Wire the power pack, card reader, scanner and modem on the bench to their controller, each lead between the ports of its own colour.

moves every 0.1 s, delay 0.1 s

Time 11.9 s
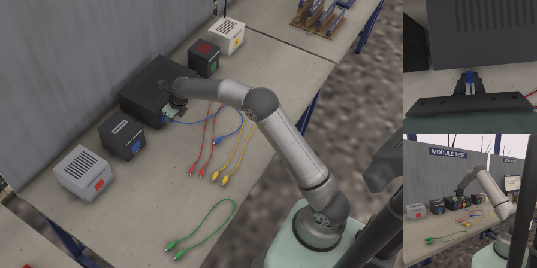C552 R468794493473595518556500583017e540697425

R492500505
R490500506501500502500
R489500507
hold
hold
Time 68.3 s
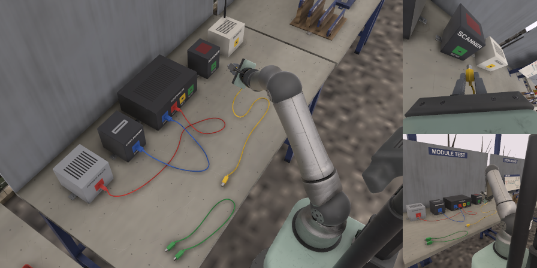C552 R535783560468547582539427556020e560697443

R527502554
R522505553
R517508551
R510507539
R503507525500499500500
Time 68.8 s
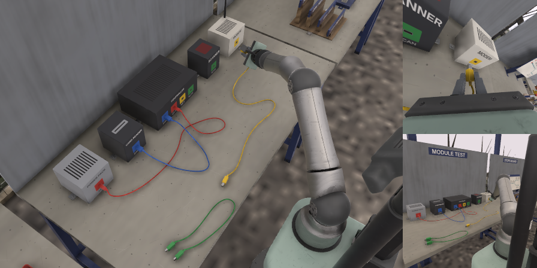C552 R548785589468547582539427557020e582714463

R497507516e534532514
R498505517501500500500e532536514
R499503516e527538511
R499505513e513532508
R495505508e501521505
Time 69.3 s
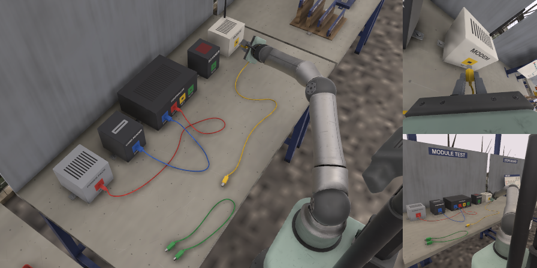C552 R549788600469547583539427556020e600733472

R494503504e496509502
Re498503501
hold
hold
R502507506
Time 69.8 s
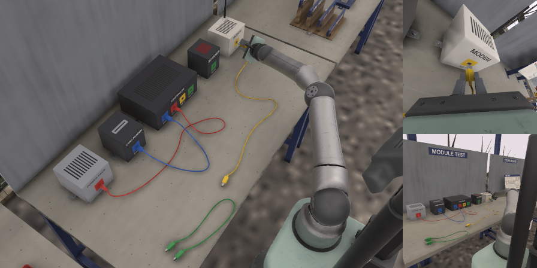C552 R548790603468546583539427556020e600739473

R505513511
R504511510
R499502505
R495500504
R494500504
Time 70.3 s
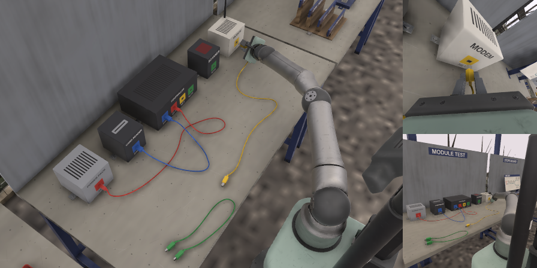C552 R549793606468547582539427556020e600748475

R495500503500501500500
R496499503
R495500502
R495500502
R492500502501500501500
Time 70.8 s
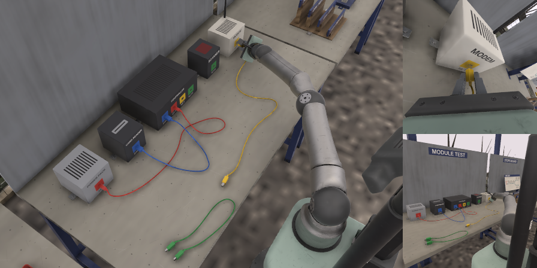C552 R546793608469546583539427556020e595751475

R490500502
R489500502
R488500502
R486500502
R485500502501498502500
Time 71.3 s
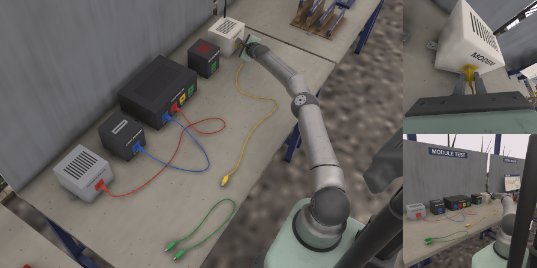C552 R545793609470546583540427555020e591754476

R486500501
hold
hold
R491500500501498501500
R495500500
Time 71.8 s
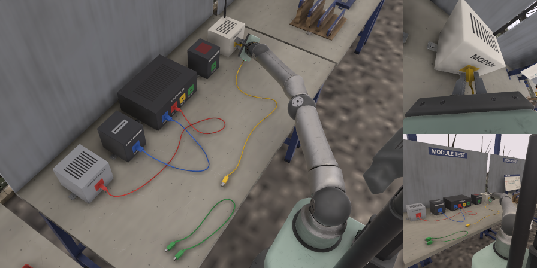C552 R544793610470547583540427555020e589756475

R499501499
R501501499500499500500
hold
hold
R499500499500499500512
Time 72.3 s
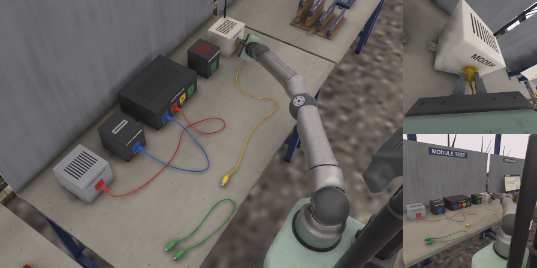C552 R544793610469546583539427555020e590756476

R499500499500500500500
hold
R499500500
hold
hold
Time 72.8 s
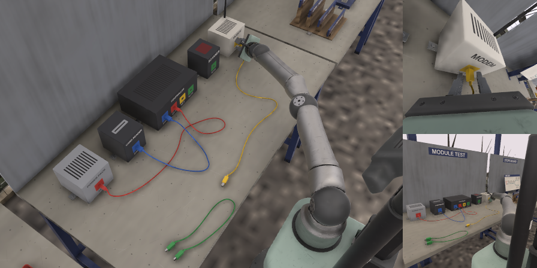C552 R544793610469546583539427555032e590756476

hold
hold
R500495496
R501490491
R502485481
R502483470499499501500e520437488
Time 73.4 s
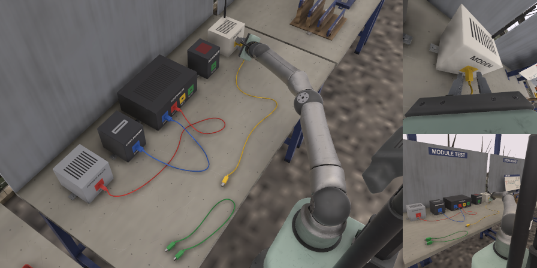C552 R544790607469546583540427555032e594750475

R503481456496496501500e520431481
R502484448493493502500e525438476
R498488449492491502500e540464481
R495491455491490502500
R494491457491489502496
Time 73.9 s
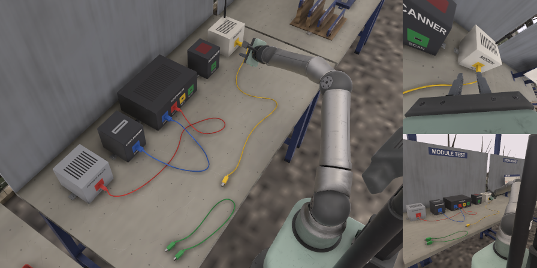C552 R545782586461551576535432564032e607719466

R492490451490487501500
R490490444488485500500
R489491441487484500500
R489492441487483499497e533513490
R489493441487483498500
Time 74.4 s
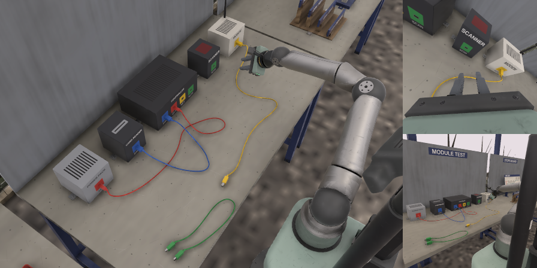C552 R542778554445566550515449584025e632720459

R489495442487483497500
R488495442488483496500
R488496442488483496494e508503497
R488497442488482495500e504503499
R488498442489482494500e499500501
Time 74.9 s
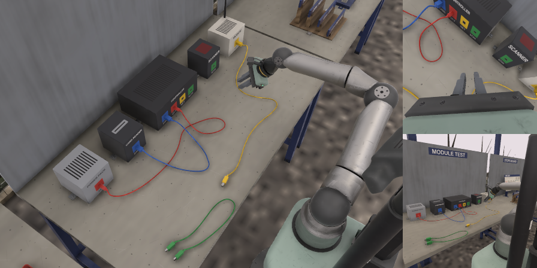C552 R538777525441578520488467594019e641721455

R487499442489482493500e494497502
R487499442490482492500e490496504
R487500442491482491500e487495505
R487500442491482491500
R486502443492481490500
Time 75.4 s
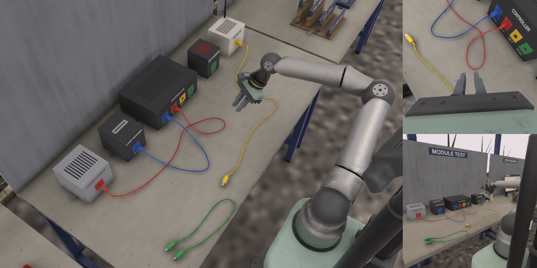C552 R532778490455588484452491587019e638719456

R487503443493481490500
R487504443493481489500e473494509
R487506444494482489500e469496511
R487508445495482488500e465495510
R488509445496482488500e461495509
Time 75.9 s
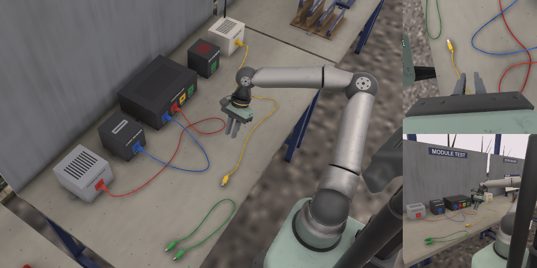C552 R525781459484591463425513565019e624714460

R487512446497483489500e459496508
R488515448498485491500e460498507
R490517456499490494500e467501506
R493518467500495497500e477503505
R496515481500498499500
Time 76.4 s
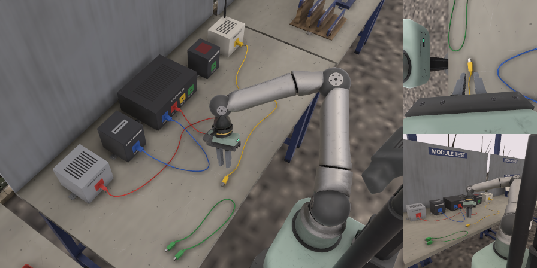C552 R520788434509591459415528544019e603713463

R498511492
R499506497
hold
hold
hold
hold
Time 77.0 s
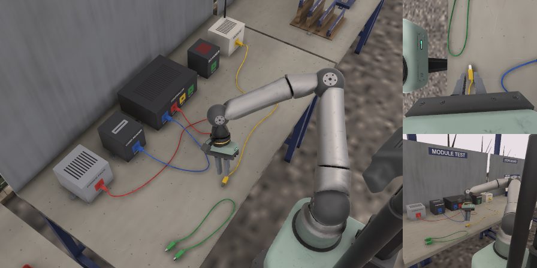C552 R519793428510591459414529543019e599714464

R500506501498499496500
R500512500496499493500
R499514500495500491500
R500513500496500492500
R499512500498500495500
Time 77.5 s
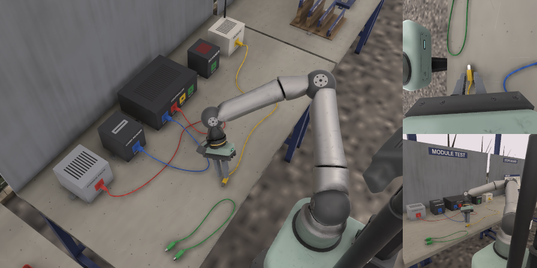C552 R519797428520587454418540540019e594718466

R500509500
R500505500
R500503500
R502502499499500499500
R505501497498500498500
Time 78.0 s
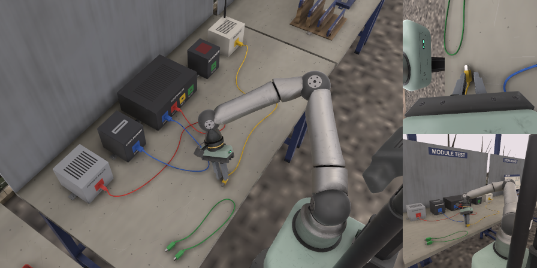C552 R519801428523585453419543540019e590720467

R507501496500500500500
R507502496503500505500
R506503497506500511500
R505504497508500516500e531491494
R504504498509500517500e534492493
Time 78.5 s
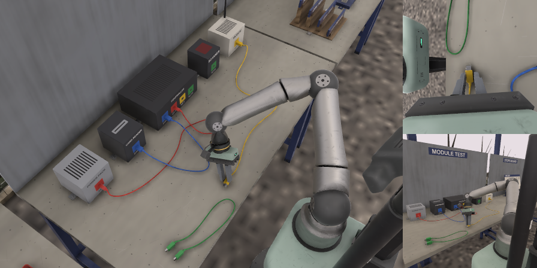C552 R522801427515589457415534541019e596718466

R504503498509500517500
R503500498508500517500
R503497499507500515500
R502498500504500508500
hold
